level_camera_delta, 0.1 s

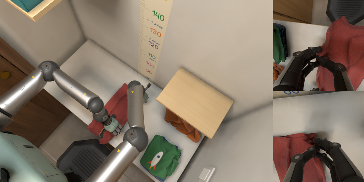R 42 1120 366, 11 99 13, 78 -1 -62, 0, tips 0 -6 144, 23 -5 144, 0 11 148, -23 -5 144. L -114 1074 153, 25 95 -19, -79 31 53, 0, tips 0 4 142, 23 0 143, 0 -13 148, -23 0 143. Base. Camera 1176, 1 94 35, 100 -1 0

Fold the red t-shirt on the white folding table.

R496500503501500499501t500512494i500499500m500488495r500499500 L488500511500505499501t500491495i500501500m500514495r500500500 B500500500
